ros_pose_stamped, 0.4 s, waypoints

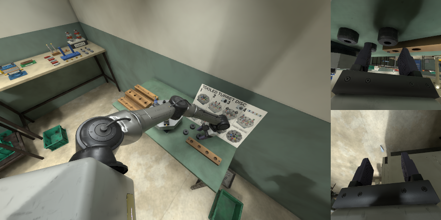R 322 -411 401, 0 0 -100, 62 -79 0, 61. L 514 354 45, -57 10 -82, -17 -99 0, 57. Base. Head 75 52. Camera 179 73 769, 16 60 -78, 97 -25 0
right_pose: {position: {x: 0.3224, y: -0.4108, z: 0.4006}, orientation: {x: -0.945, y: -0.326, z: 0.000, w: 0.000}}
right_gripper: {position: 0.0605}
left_pose: {position: {x: 0.5145, y: 0.3544, z: 0.0446}, orientation: {x: -0.950, y: 0.083, z: 0.300, w: 0.025}}
left_gripper: {position: 0.0573}
base: {forward: 0.0000, left: 0.0000, turn_left: 0.000}
head: {pan: 1.315, tilt: 0.899}

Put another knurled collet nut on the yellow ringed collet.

right_pose: {position: {x: 0.3224, y: -0.4109, z: 0.4007}, orientation: {x: -0.945, y: -0.327, z: 0.000, w: 0.000}}
left_pose: {position: {x: 0.5142, y: 0.3530, z: 0.0189}, orientation: {x: -0.950, y: 0.084, z: 0.299, w: 0.025}}
base: {forward: -0.0004, left: 0.0006, turn_left: 0.000}
head: {pan: 1.311, tilt: 0.899}
